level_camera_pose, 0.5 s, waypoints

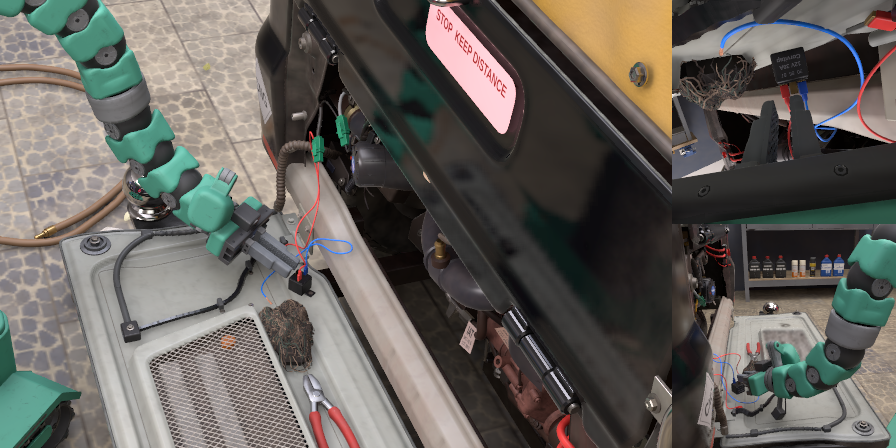R -5 1179 1329, 82 31 -48, 51 -1 86, 13. Camera 1242, 4 63 77, 100 -6 0
R499795582582531452551499586013

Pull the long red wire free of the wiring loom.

R492793586582538457547499588013
